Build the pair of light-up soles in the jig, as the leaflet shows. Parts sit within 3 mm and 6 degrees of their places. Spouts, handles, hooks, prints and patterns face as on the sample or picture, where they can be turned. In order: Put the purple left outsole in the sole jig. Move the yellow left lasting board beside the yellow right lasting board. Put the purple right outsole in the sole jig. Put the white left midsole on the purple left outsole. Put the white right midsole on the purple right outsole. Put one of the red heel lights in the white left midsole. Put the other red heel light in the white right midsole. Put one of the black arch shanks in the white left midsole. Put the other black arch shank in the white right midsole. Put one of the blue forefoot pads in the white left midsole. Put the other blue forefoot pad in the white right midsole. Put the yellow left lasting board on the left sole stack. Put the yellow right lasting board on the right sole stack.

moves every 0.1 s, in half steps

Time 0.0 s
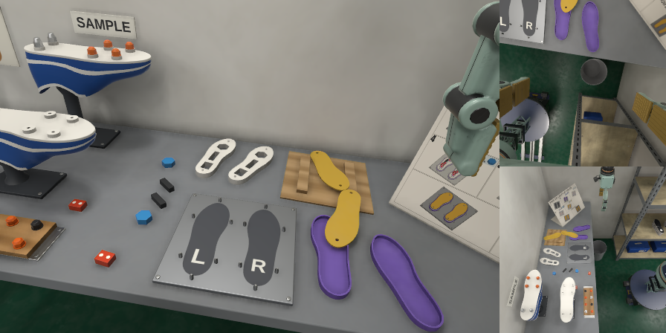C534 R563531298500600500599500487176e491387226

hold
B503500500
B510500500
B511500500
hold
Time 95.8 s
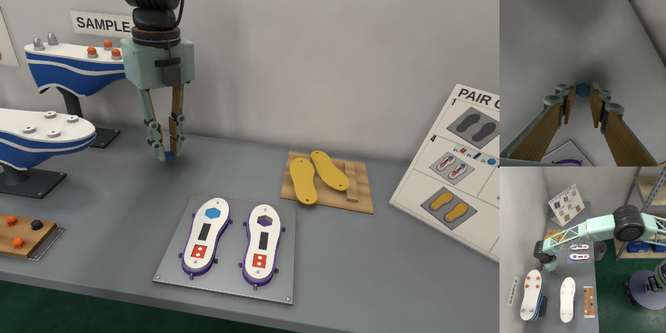C534 R458599414500600500579499561027e442462310

R530448471500514500500
R551458453498522502500
R569472438498530502500
R580490429496534503500
R583494426498536500500
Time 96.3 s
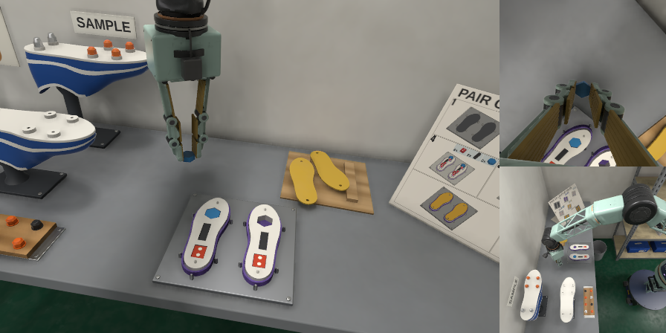C534 R474591400499600501592500540027e451445302

R583500426498536498500
R583500424496536499500
R583498426496536499500
R583500426496536501500
R583500426498534500500
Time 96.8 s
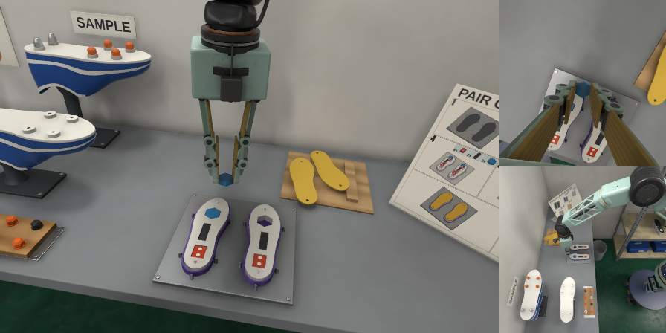C534 R496591380499600501600501507027e464434292

R581504426498534498500
R574508432498530498500
R566514441496524499500
R548522456496514499500
R530526475498506498500
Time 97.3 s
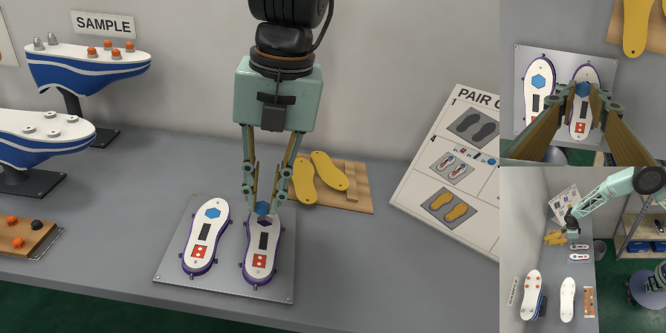C534 R512595365499600501599501486027e476430285

R512520488
R503514495
hold
hold
hold
R500504502
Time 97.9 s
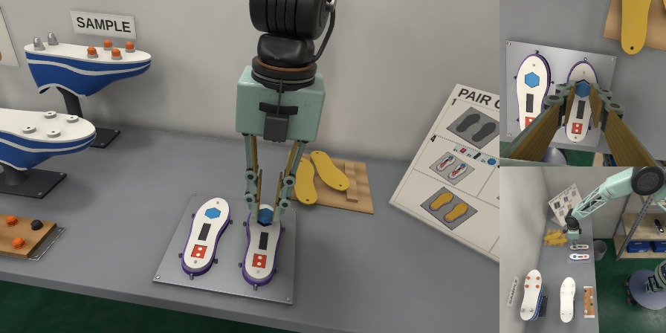C534 R513597364500600500599500486027e477431285

R500510502
R500514500
R500514500
R500512500
hold
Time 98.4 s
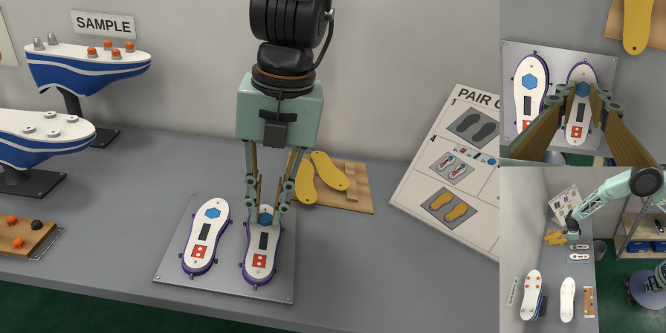C534 R513600364500600500599500486027e478434286

hold
R500500500
hold
hold
R500500500500500500512
hold
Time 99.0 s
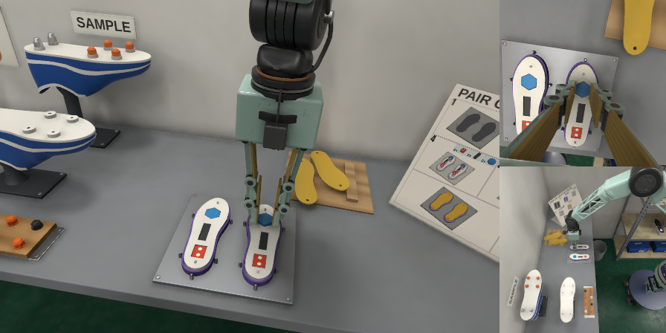C534 R513601364500600500599500486027e478434286

hold
hold
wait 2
R500496500
R500490500
R500480502
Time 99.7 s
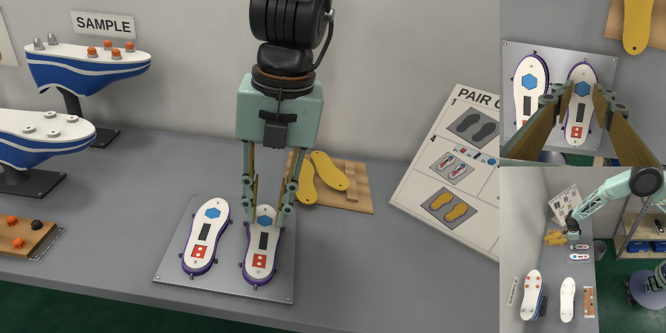C534 R513600364500600500599500486039e478433286

R503470506500500500521
R513464518500498500500
R525464532500494498500
R541476554500492498500
R552488571499488496500
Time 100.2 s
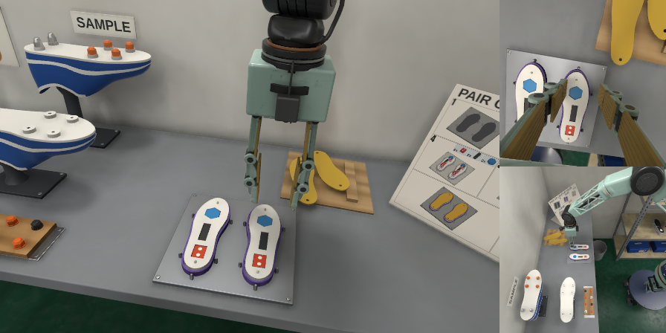C534 R518591370501600500599499489060e479434286

R561498579499486496500
R562504581501486496500
R558512574503488495500
R550518563503490493500
R536524547503494495500
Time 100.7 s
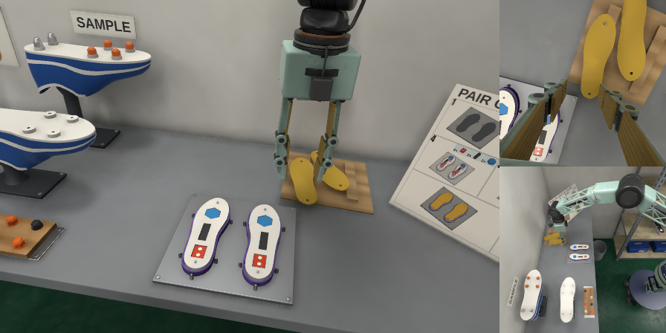C534 R533592390503600499600497501060e485456295

R523524531503496495500
R512520514
R505512505
hold
R500502500
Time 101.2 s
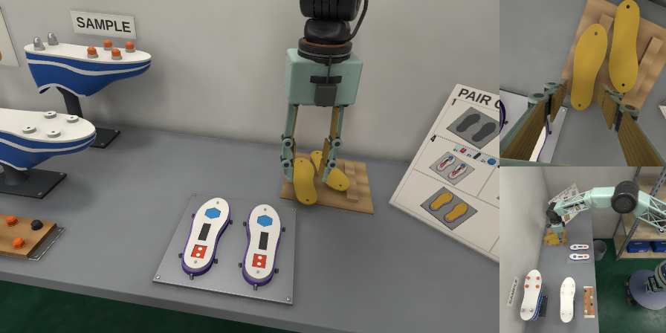C534 R536596394505600500600495502060e486463297

hold
hold
R502508500500500502500
R502514500501500506500
R504524499499500506500
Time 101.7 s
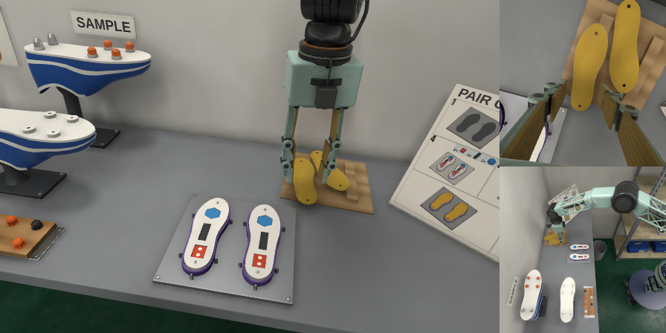C534 R536598394503600500600497502060e487464297

R502528500499500506500
R500524502501500504500
R502518500
R500510500
R500506500
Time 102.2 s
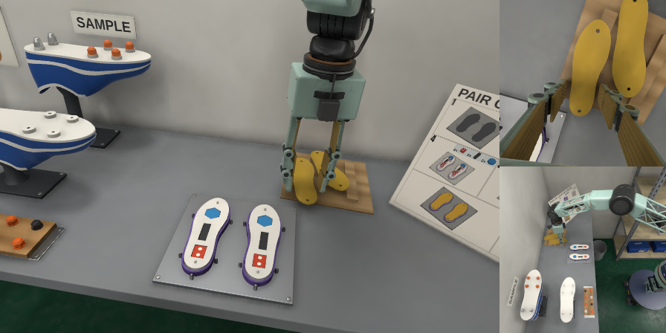C534 R537603394500600500600500502060e489469298

hold
R500500500500500500480
hold
R500500500
hold
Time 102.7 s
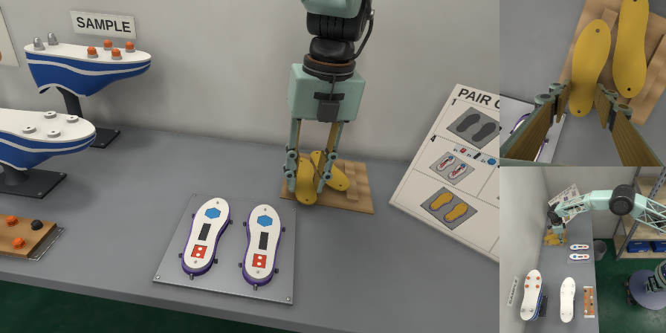C534 R537603394500600500600500502045e489469298

hold
hold
hold
R500500500500500500490
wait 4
R500496500
R500490500
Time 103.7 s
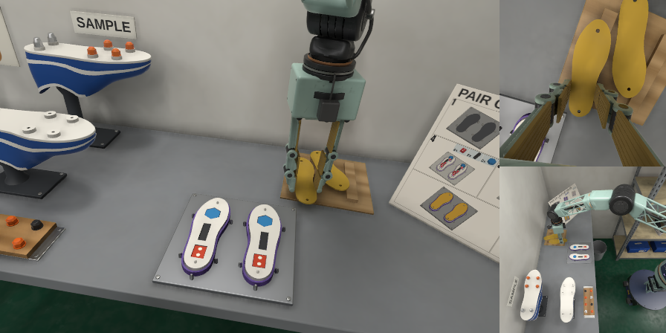C534 R537603394500600500600500502045e489469298

R500478498
R497468496
R486458488
R472456478500502502500
R453460461498504500500
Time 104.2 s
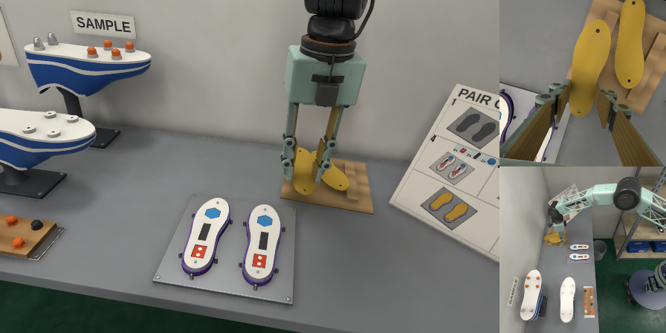C534 R533594390500600501600500501045e487459295

R439474447498504500500
R425486437498504500500
R422494431498504502500
R420498430496506503500
R420500430494506503500
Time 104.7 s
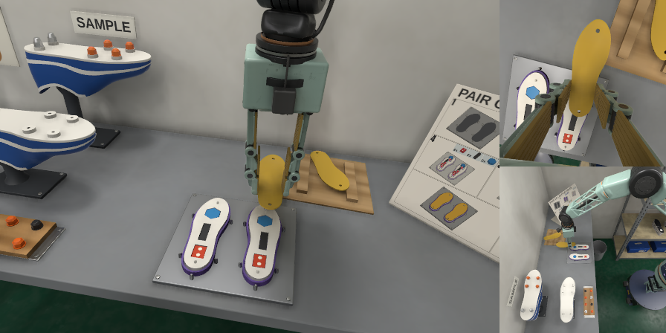C534 R513591373501600502600499497045e476434287

R420500432494506503500
R422500431
R420502432496504503500
R423506433496506503500
R432516440
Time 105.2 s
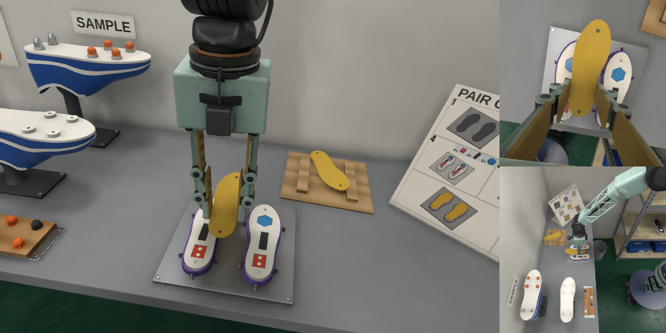C534 R492592355502600502600499492045e465419282

R444524452497502505500
R462528467
R481528481496502503500
R491522493
R496514499
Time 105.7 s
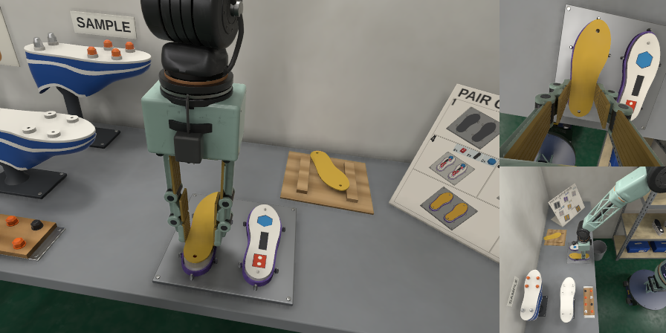C534 R485598349500600500600500491045e462418282

R500504500
hold
hold
hold
R500504500
R500506500
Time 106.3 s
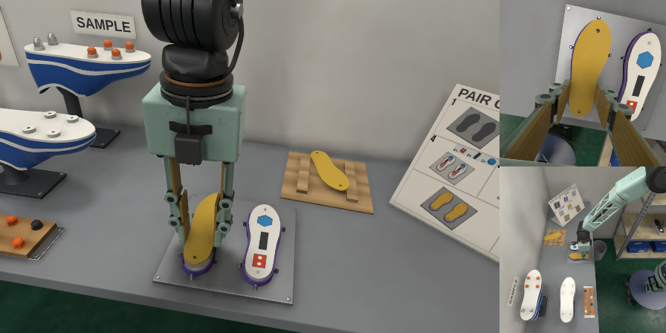C534 R485599349500600500600500491045e462419283

R500510500500498500500
R500510500
hold
R500504500
hold
